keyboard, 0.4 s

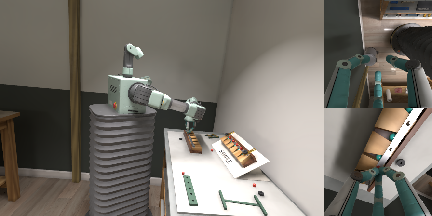R 263 470 1378, 0 100 1, -100 0 -1, 0, tips 0 -6 146, 7 5 148, -5 5 148. L -128 348 1651, 0 100 0, 51 0 -86, 44, tips 0 30 147, 25 -15 146, -26 -15 147. Base. Camera 547, 2 21 98, 100 -9 0

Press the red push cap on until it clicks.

R> d3 r19 w4 i1 L> d1 w1
